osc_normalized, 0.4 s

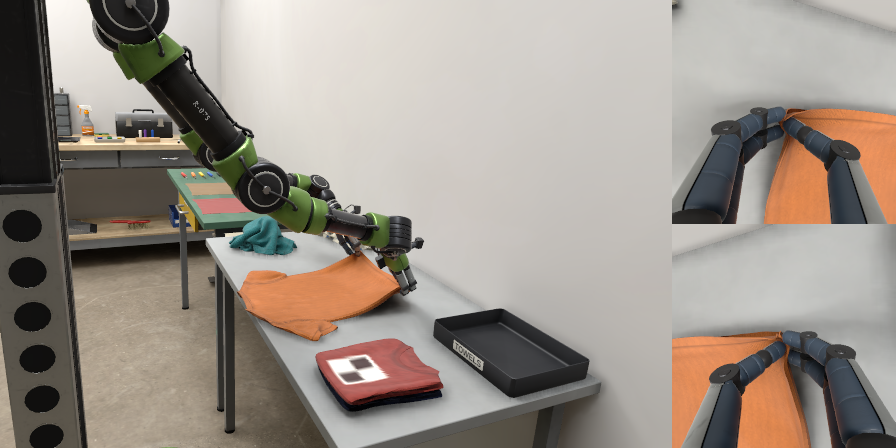R 733 -128 861, 47 16 -87, 0 -98 -17, 0, tips 0 -6 143, 12 7 145, -12 6 145. L 733 165 861, 47 -15 -87, 0 -98 17, 0, tips 0 8 143, 12 -7 145, -12 -7 145. Base. Camera 38 -1193 1372, 40 88 -27, 91 -40 5

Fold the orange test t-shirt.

[0.000, 0.000, 0.000, 0.000, 0.000, 0.000, 1.00, 0.000, 0.000, 0.000, 0.000, 0.000, 0.000, 0.000, 0.000, 0.000, 0.000, -0.002, 0.001, 0.000, 0.000, 0.000, 1.00, 0.000, 0.000, 0.000, 0.000, 0.000, 0.000, 0.000, 0.000, 0.000, 0.409, 0.000, 0.000]
